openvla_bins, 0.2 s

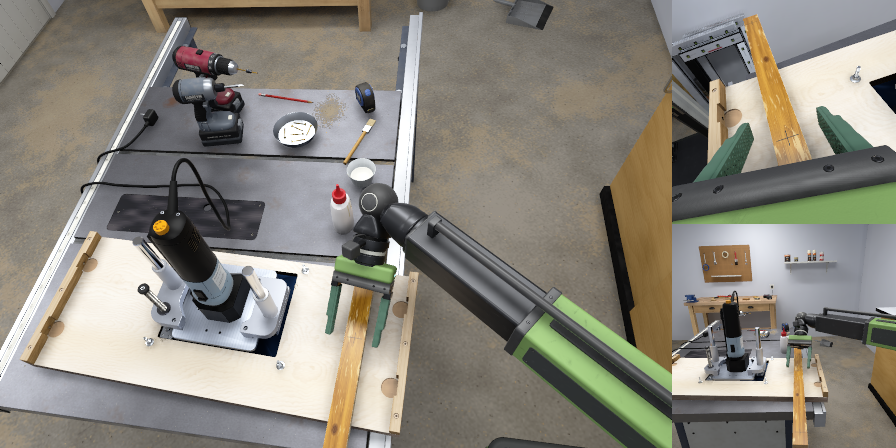R 33 210 919, -18 98 13, -94 -21 26, 82. Camera 955, -11 -54 -83

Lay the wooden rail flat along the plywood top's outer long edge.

130 132 135 138 124 117 190
